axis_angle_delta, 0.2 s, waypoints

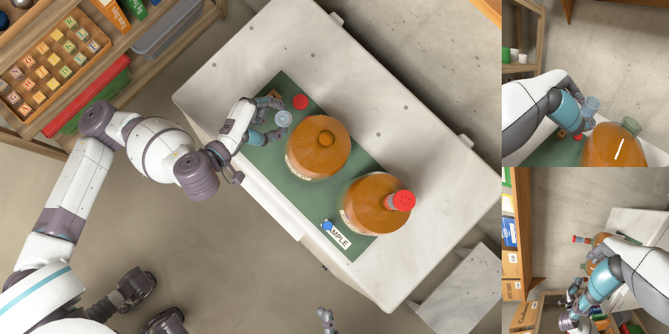R 557 -208 397, 30 94 17, 89 -21 -41, 119, tips 21 -14 152, 30 130 154, 6 130 155. L 819 181 276, 72 -35 -60, -57 -79 -23, 18, tips 25 -31 153, 23 -83 155, 8 -56 78. Base. Camera 617 33 1403, 7 9 -99, 79 -61 0

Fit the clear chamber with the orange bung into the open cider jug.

right position: 0.0 0.0 0.0; thumb: 0.0 0.0 0.0; index: 0.0 0.0 0.0
left position: 0.1 -3.0 4.4; rotation: 0.66 -0.52 -0.54 5.6; gripper: 0.3; thumb: 0.1 -1.9 -0.5; index: 0.3 1.8 -0.5; middle: 0.0 0.0 0.0
